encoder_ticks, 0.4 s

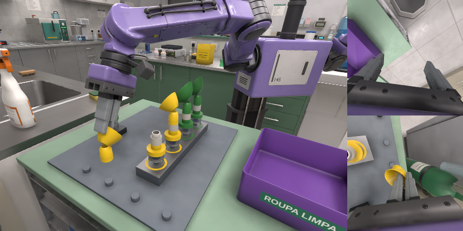R joints 122 16 -77 71 93 -75 64, 443 -736 170, 32 -26 -91, 71 -58 41, 8. L joints 152 13 56 91 1 -100 86, 424 18 281, 0 0 -100, 0 100 0, 94. Torso joints 733. Base. Camera 810 -666 371, -88 19 -44, 20 98 4
3432,2235,1168,2858,3104,1191,2771,8,3775,2192,2690,3085,2055,909,3029,94,733,0,0,2048

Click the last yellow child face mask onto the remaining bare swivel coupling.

3522,2237,1163,2850,3098,1084,2624,0,3775,2191,2690,3084,2055,908,3029,94,733,0,0,2048
